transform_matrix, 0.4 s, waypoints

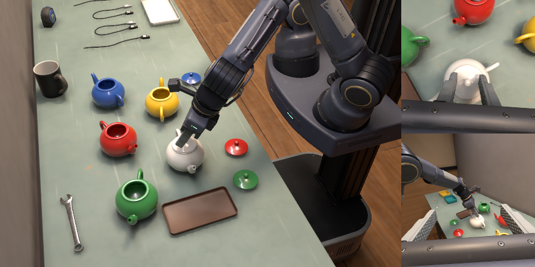R 313 -147 351, 51 86 -7, 86 -51 2, 110. L 552 168 95, 37 -25 -89, -55 -83 0, 36. Camera 724 883 815, -21 -69 -70, -95 31 -2
right matrix: 0.022 0.858 0.514 0.313 0.069 -0.514 0.855 -0.147 0.997 0.016 -0.070 0.351; gripper: 0.110
left matrix: 0.743 -0.555 0.374 0.552 -0.495 -0.832 -0.250 0.168 0.450 0.001 -0.893 0.095; gripper: 0.036

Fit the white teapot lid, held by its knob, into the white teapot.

right matrix: 0.021 0.858 0.514 0.313 0.069 -0.514 0.855 -0.147 0.997 0.018 -0.070 0.351
left matrix: 0.747 -0.555 0.367 0.535 -0.500 -0.832 -0.241 0.180 0.439 -0.003 -0.899 0.153; gripper: 0.050
